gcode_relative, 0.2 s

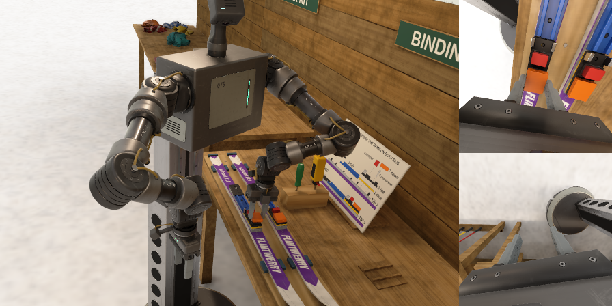R 282 -340 953, 0 0 -100, -95 31 0, 58. L 223 89 911, -6 -8 -99, 53 84 -10, 38. Base. Camera 1016 -1059 1836, -57 69 -44, 74 66 8

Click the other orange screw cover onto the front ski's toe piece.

T2 G91 G1 X-0.1 Y0.1 Z-0.4 A0.0 B0.0 C0.0 S28.4
